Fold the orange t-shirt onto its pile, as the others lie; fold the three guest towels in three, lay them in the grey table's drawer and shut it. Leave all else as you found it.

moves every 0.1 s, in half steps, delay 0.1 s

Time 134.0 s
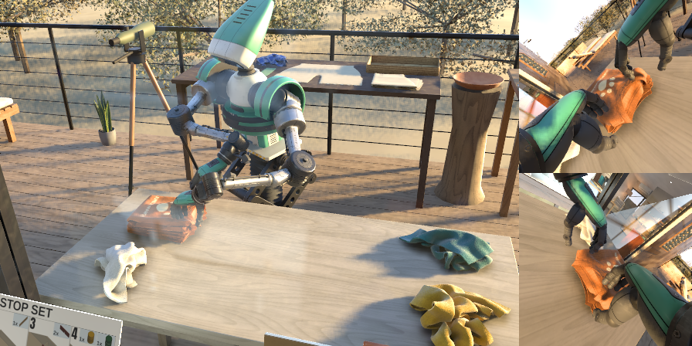C526 R449708629485599492414483452050t515514624i521579625m504579625r487580621l472581609e418666707 L438708594488599512574517435049t515485625i521421625m504421625r488420622l472418609e526678617

R510484500500492497500 L510486497501500496500
R507488500500494497500 L510488497500500497500
R503492500500496497500 L507490498
R503496500e496492499
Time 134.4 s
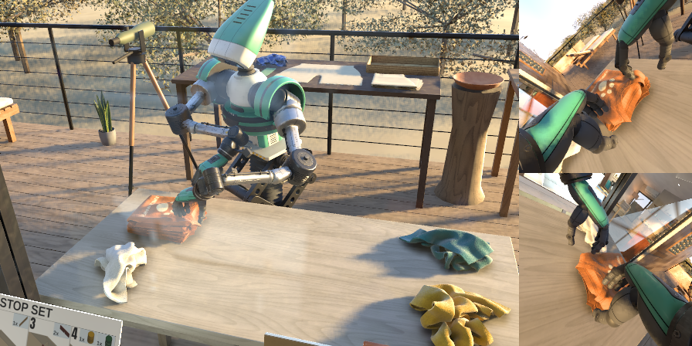C526 R450705629488599491416484448050t515514624i521579625m504579625r487580621l472581609e417665707 L440705593490599511574515435049t515485625i521421625m504421625r488420622l472418609e527677616

hold
R500500500
hold
R498500503
R494500505
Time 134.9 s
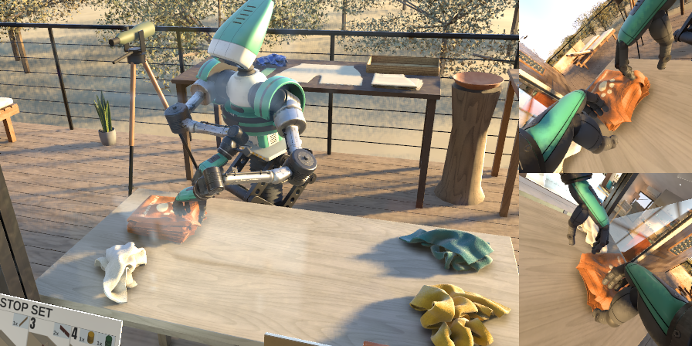C526 R450705629488599491416485448050t515514624i521579625m504579625r487580621l472581609e417664707 L440705593490599512574515435049t515485625i521421625m504421625r488420622l472418609e527677616

R485500509
R480500513
R477500517
R471502521
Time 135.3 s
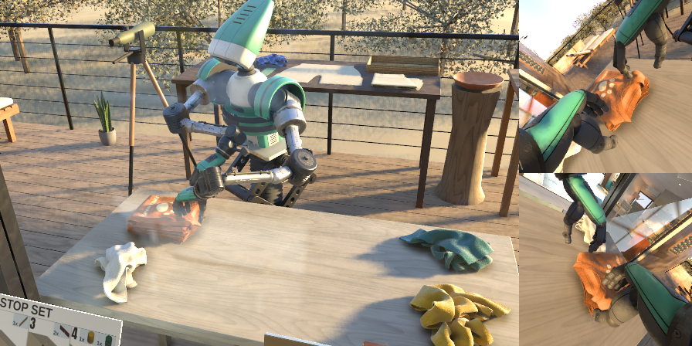C526 R448705631488599490416485448050t515514624i521579625m504579625r487580621l472581609e414664708 L440705593490599512574515435049t515485625i521421625m504421625r488420622l472418609e527677616

R470504522
R471506521
R475514519
R479530517
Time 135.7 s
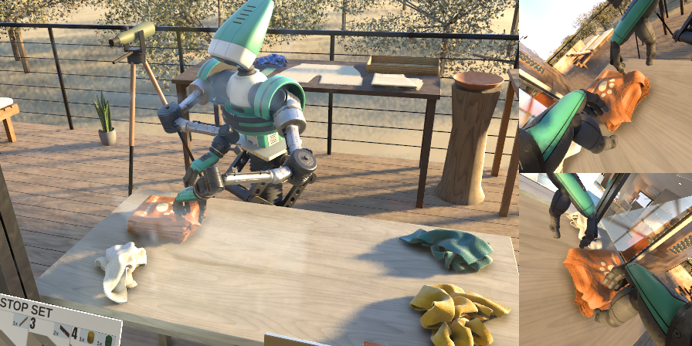C526 R441706636488599490416485448050t515514624i521579625m504579625r487580621l472581609e407666714 L440705593490599512574515435049t515485625i521421625m504421625r488420622l472418609e527677616

R491538511
R513532503e508508496
R532522494
R544514489
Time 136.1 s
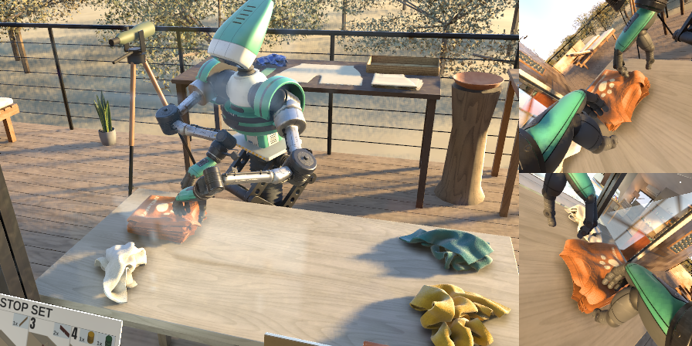C526 R441713637488599490416485448050t515514624i521579625m504579625r487580621l472581609e408668714 L440705593490599512574515435049t515485625i521421625m504421625r488420622l472418609e527677616

R548512487
R548510487
R544506489500498500500e537514485
R535498491500494500500e526516492
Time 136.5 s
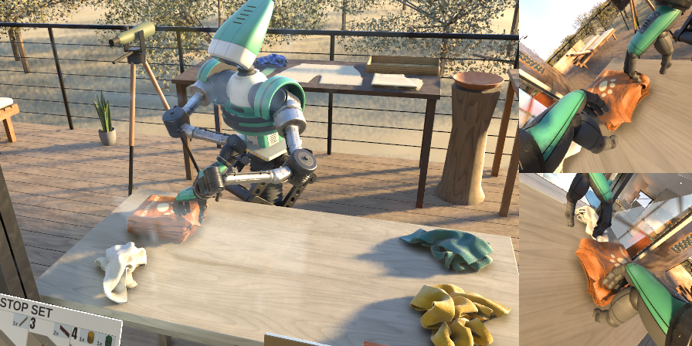C526 R450716635488599491416485448050t515514624i521579625m504579625r487580621l472581609e414670710 L440705593490599512574515435049t515485625i521421625m504421625r488420622l472418609e527677616

R524488496498492499500e511510499
R516478499498488499500
R511466499500486500500
R507462500500488500500
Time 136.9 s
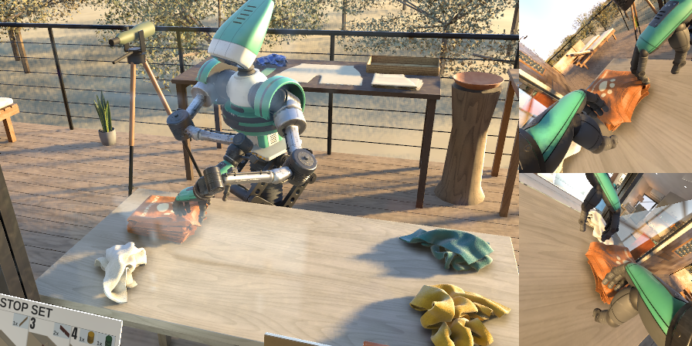C526 R456714633489599490419485444050t515514624i521579625m504579625r487580621l472581609e417672709 L440705593490599512574515435049t515485625i521421625m504421625r488420622l472418609e527677616

R506466502500492500500e488474496
R503476502500494500500
R502482501500496500500
R499490502500498500500
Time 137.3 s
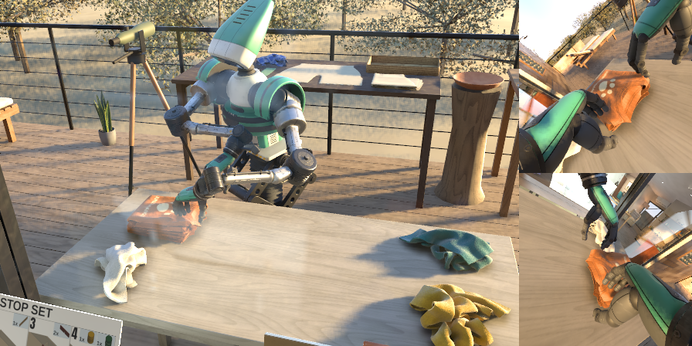C526 R457706634489599489423485438050t515514624i521579625m504579625r487580621l472581609e415667709 L440705593490599512574515435049t515485625i521421625m504421625r488420622l472418609e527677616

hold
hold
hold
R492492504500498500500
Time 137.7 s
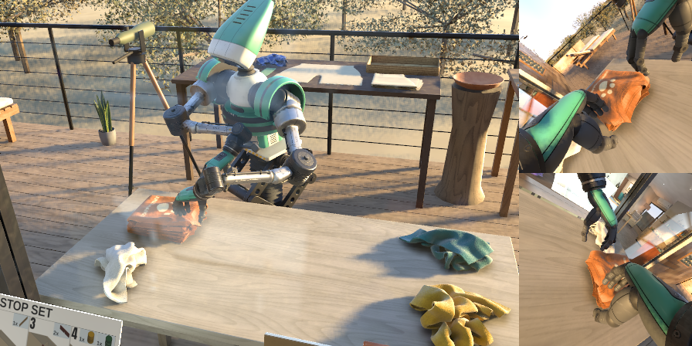C526 R457706634489599489424485437050t515514624i521579625m504579625r487580621l472581609e415667709 L440705593490599512574515435049t515485625i521421625m504421625r488420622l472418609e527677616

R481484508500496500500
R467472513502494501500
R455464519503490500500e450466525
R440454525503488500500e430434535
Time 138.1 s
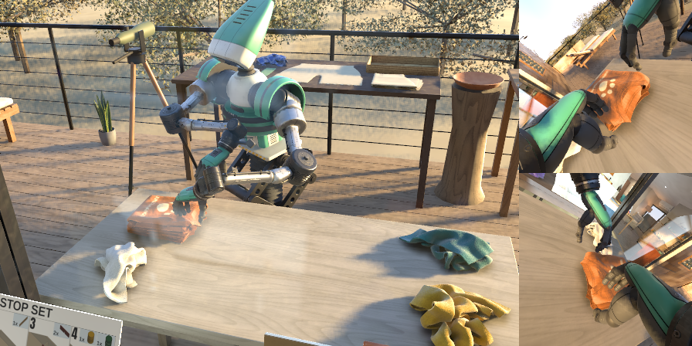C526 R452702636489599489426485434050t515514624i521579625m504579625r487580621l472581609e411666711 L440705593490599512574515435049t515485625i521421625m504421625r488420622l472418609e527677616

R430448529503486500500e425428548
R422450533503486500500e427450562
R419454536503484500500e431470573
R416464537503484500500e438484581
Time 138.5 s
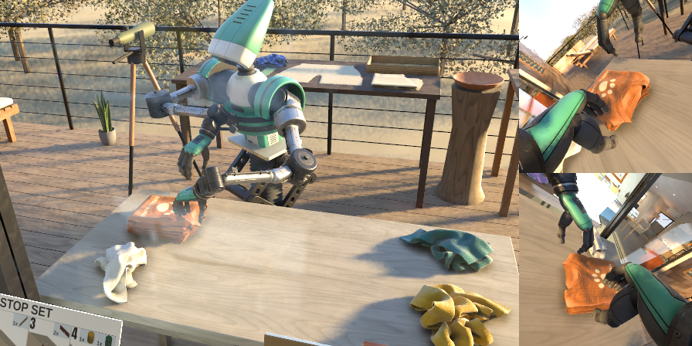C526 R434690643491599489435486426050t515514624i521579625m504579625r487580621l472581609e392652725 L440705593490599512574515435049t515485625i521421625m504421625r488420622l472418609e527677616

R414468537500486500500e446488587
R412472538500486500500e452502592
R413476541500486500500
R411478543500486500500
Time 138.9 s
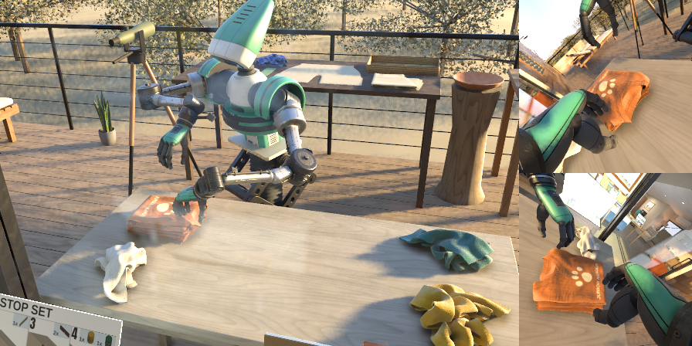C526 R418685650492599488442486420050t515514624i521579625m504579625r487580621l472581609e384651739 L440705593490599512574515435049t515485625i521421625m504421625r488420622l472418609e527677616

R410478542502486501500
R409482543502486501500
R409482543500486500500
R409486543500486500500 L500500500
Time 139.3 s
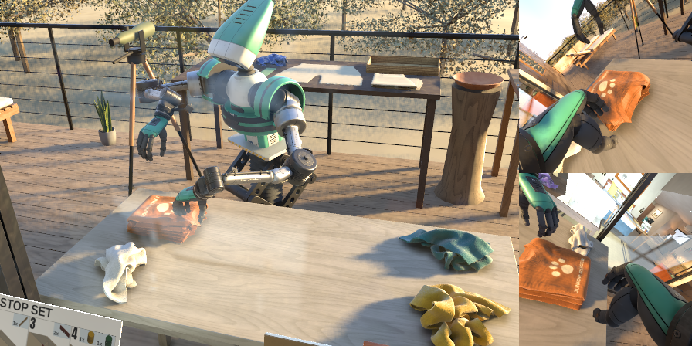C526 R399681659493599488451486414050t515514624i521579625m504579625r487580621l472581609e378651760 L440705593490599512574515435049t515485625i521421625m504421625r488420622l472418609e527677616

R411490543500488500500e501492577
R424494537500490500500e504492564
R438494531500492500500
R454498523500494500500
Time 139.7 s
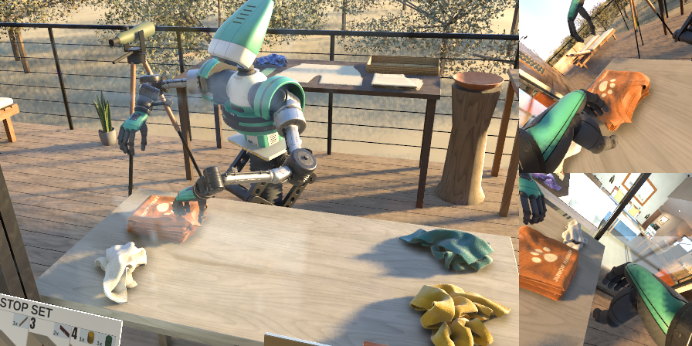C526 R380679668494599487460486410050t515514624i521579625m504579625r487580621l472581609e378650779 L440705593490599512574515435049t515485625i521421625m504421625r488420622l472418609e527677616

R468498516500496500500
R484500508
hold
hold
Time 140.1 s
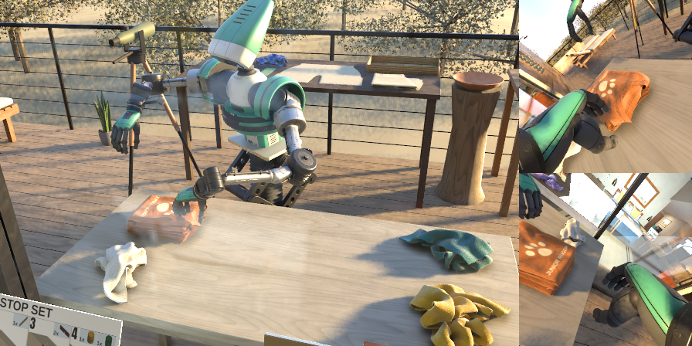C526 R375678670495599487461486409050t515514624i521579625m504579625r487580621l472581609e378650782 L440705593490599512574515435049t515485625i521421625m504421625r488420622l472418609e527677616

hold
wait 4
R503498500 B501499503
B503494513
R500500500 B508486526
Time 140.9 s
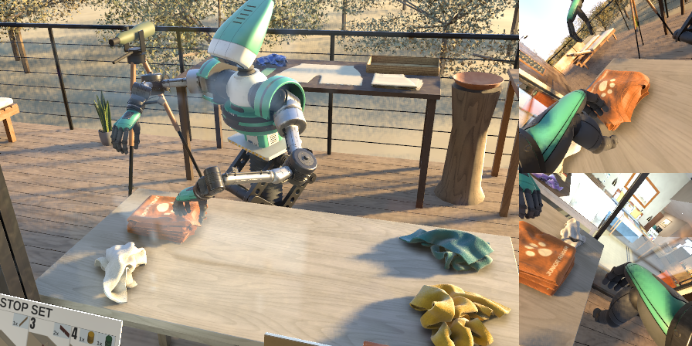C526 R376678669495599487462486409050t515514624i521579625m504579625r487580621l472581609e378650782 L441705593490599511575515435049t515485625i521421625m504421625r488420622l472418609e527677616

B512479539
B516473551
B520467561
B523463568
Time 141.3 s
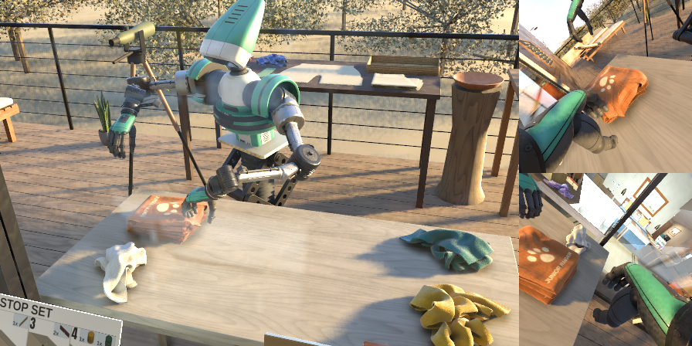C526 R375678659496599486474486405050t515514624i521579625m504579625r487580621l472581609e365650772 L449705591488599510582515445049t515485625i521421625m504421625r488420622l472418609e531677624

B524462573
B525461576
B525461575
B523463572
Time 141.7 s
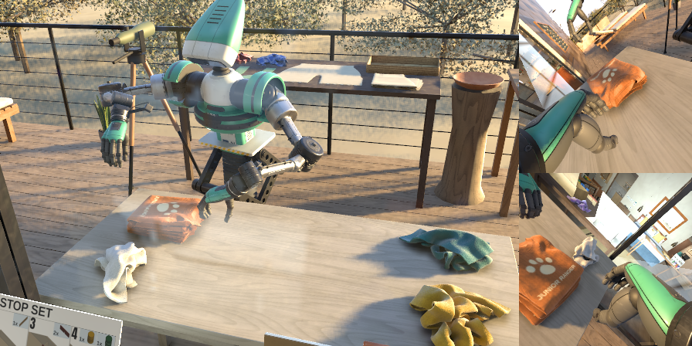C526 R375678638500599486498486401050t515514624i521579625m504579625r487580621l472581609e336650743 L463705591486599507593515467049t515485625i521421625m504421625r488420622l472418609e535677644

B521466566
B519470558
B515475547
B511482535
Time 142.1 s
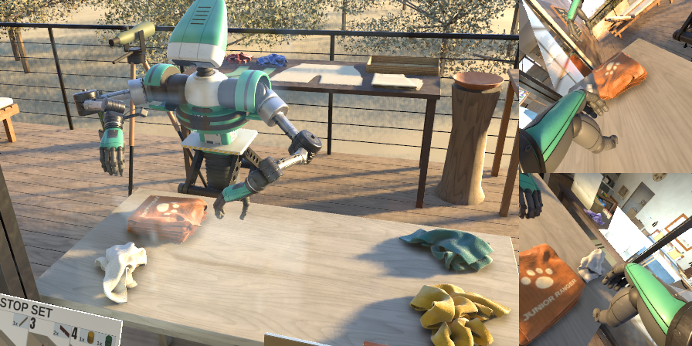C526 R378679624502599486515486402050t515514624i521579625m504579625r487580621l472581609e322650720 L474705592485599504598515484049t515485625i521421625m504421625r488420622l472418609e535677658

B506489522
B502495509
hold
hold
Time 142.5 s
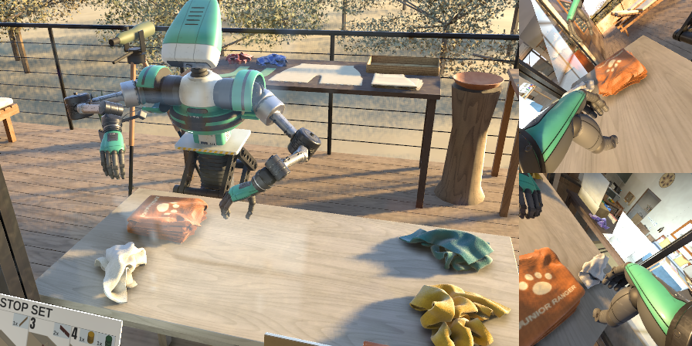C526 R380678621503599486519486403050t515514624i521579625m504579625r487580621l472581609e319650715 L476705593485599504598515488049t515485625i521421625m504421625r488420622l472418609e535677661

hold
hold
R492502494500498500500t500503500i500497500m500497500r500497500l500498500 L489496497499496498500t500498500i500503500m500503500r500503500l500503500
R486504490500494500500t500506500m500498500 L477490495497492499500t501494499i500502500m500502500
